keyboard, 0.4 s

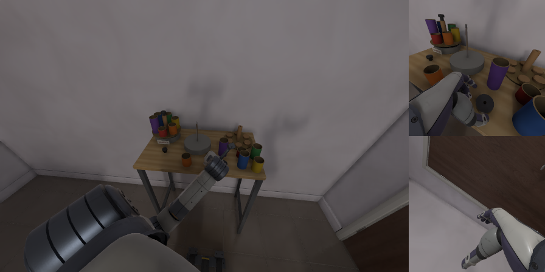R 502 176 123, 22 -11 97, 97 -5 -22, 96, tips 15 -12 123, 21 106 124, 4 106 125, -13 107 122, -28 104 102. L 81 541 498, 48 78 40, 64 0 -77, 47, tips 15 -4 124, 15 -89 125, 6 -44 74, -10 -40 66, -22 -39 59. Head 41 37. Camera 588, 0 60 80, 100 0 0

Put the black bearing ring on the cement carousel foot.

L> d11 f13 w10
